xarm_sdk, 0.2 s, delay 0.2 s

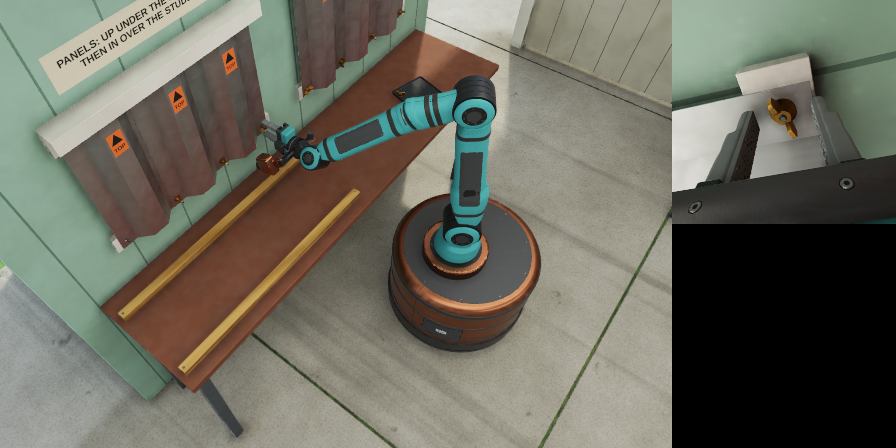R 627 -468 949, 47 -88 0, 0 0 -100, 46. Base. Camera 905 884 2289, -21 -54 -82, -92 40 -3
arm.set_servo_cartesian([627.1, -467.7, 949.1, -90.0, 0.0, -151.8])
arm.set_gripper_position(355)
base.move(0.0, 0.0, 0.0)

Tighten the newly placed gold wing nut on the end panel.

arm.set_servo_cartesian([629.1, -467.6, 949.9, -89.8, 0.0, -151.8])
base.move(-0.1, 0.0, 0.0)
